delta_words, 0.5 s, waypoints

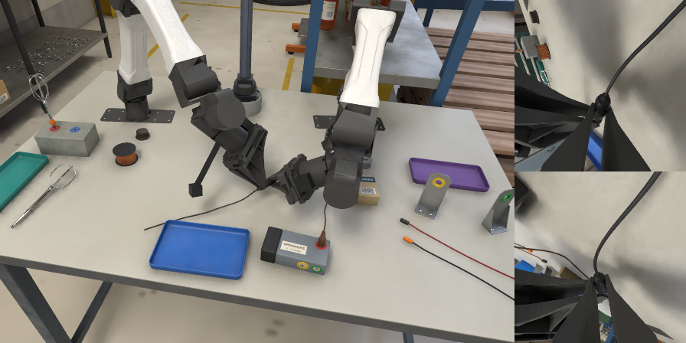R 23 535 589, 73 69 -1, -55 59 60, 12. L 55 535 602, -81 55 19, 43 79 -44, 14. Camera 578, 2 65 76, 100 -3 0

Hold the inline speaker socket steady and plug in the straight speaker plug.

R left 2 down 1 tipaway 0 open 21 L right 0 close 10
